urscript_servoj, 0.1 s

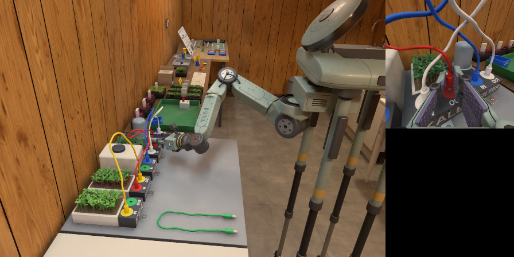R joints 41 110 -116 123 -157 95 123, 827 -25 86, 86 -46 -22, -46 -89 2, 14. Torso joints 619. Base. Camera 560 1157 751, 7 -89 -45, -100 -9 2
servoj([0.7176, 1.9263, -2.0175, 2.1448, -2.7423, 1.6501, 2.1473])
rq_move(225)
set_torso([0.619])
set_base([0.000, 0.000, 0.0000])

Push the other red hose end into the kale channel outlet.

servoj([0.7125, 1.9121, -2.0333, 2.1393, -2.7576, 1.6472, 2.1510])
rq_move(255)
set_base([0.000, 0.000, 0.0001])
